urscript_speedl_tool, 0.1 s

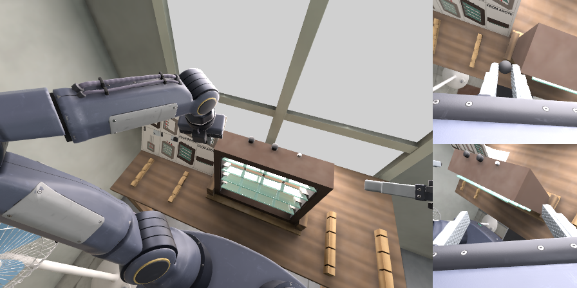R 357 372 179, -50 69 53, 86 48 19, 110. L -35 439 368, 1 96 28, 99 3 -15, 19. Base. Camera 818, 0 78 62, 100 0 0

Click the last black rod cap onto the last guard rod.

speedl(in_tool([0.000, 0.000, 0.000, 0.00, 0.00, 0.00]), a=5) # right
rq_move(0) # right
speedl(in_tool([0.053, 0.212, -0.066, -0.14, 0.05, 0.61]), a=5) # left
rq_move(255) # left
set_base([0.000, 0.000, 0.00])
